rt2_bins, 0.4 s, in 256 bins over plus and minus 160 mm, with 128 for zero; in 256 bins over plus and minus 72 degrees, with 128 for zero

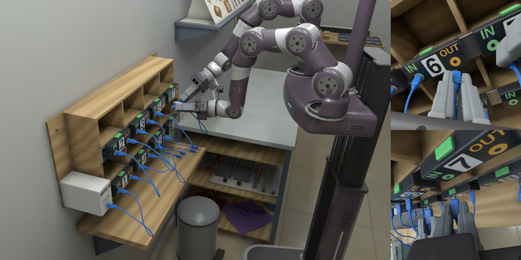R 554 -85 305, 69 36 -63, -20 -74 -64, 12. L 566 -8 298, 98 -17 -12, -20 -77 -61, 12. Base. Camera 434 1262 902, 4 -87 -48, -100 -7 3

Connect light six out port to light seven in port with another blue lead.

0 133 128 128 128 128 128 255 133 128 128 128 128 128 255 128 128 128
